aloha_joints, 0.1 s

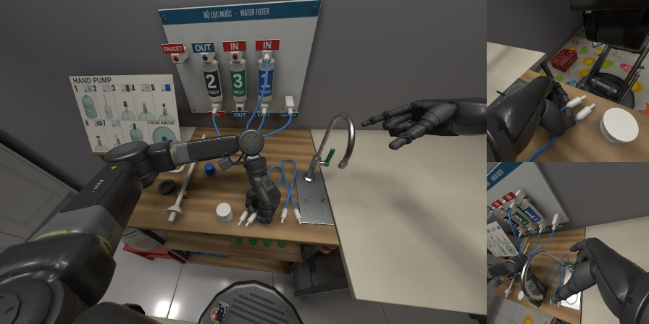R joints -39 121 52 102 -33 41 -145, 525 -158 244, -28 81 -52, 95 15 -28, 72, tips 15 -12 123, 15 106 124, 6 44 74, -10 40 66, -21 39 60. L joints 81 34 -80 100 115 -85 -48, 364 74 8, -33 18 -93, 48 88 0, 2, tips 17 -32 107, 19 -56 108, 6 -44 73, -10 -40 66, -22 -39 59. Torso joints 182. Base. Head 18 39. Camera 176 25 481, 61 24 -75, 30 -95 -6
[1.408, 0.590, -1.397, 1.744, 2.013, -1.484, -0.837, 0.02, 0.017, -0.032, 0.107, 0.019, -0.056, 0.108, 0.006, -0.044, 0.073, -0.010, -0.040, 0.066, -0.022, -0.039, 0.059, -0.674, 2.112, 0.907, 1.774, -0.571, 0.718, -2.538, 0.75, 0.015, -0.012, 0.123, 0.015, 0.106, 0.124, 0.006, 0.044, 0.074, -0.010, 0.040, 0.066, -0.021, 0.039, 0.060, 0.182, 0.000, 0.000, 0.000, 0.312, 0.682]

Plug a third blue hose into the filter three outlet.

[1.450, 0.595, -1.388, 1.761, 2.055, -1.496, -0.811, 0.00, 0.018, -0.044, 0.101, 0.021, -0.044, 0.101, 0.006, -0.044, 0.071, -0.010, -0.040, 0.063, -0.020, -0.039, 0.057, -0.675, 2.112, 0.907, 1.774, -0.571, 0.717, -2.538, 0.75, 0.015, -0.012, 0.123, 0.016, 0.106, 0.124, 0.006, 0.043, 0.074, -0.010, 0.040, 0.066, -0.022, 0.039, 0.060, 0.182, 0.000, 0.000, 0.000, 0.312, 0.681]
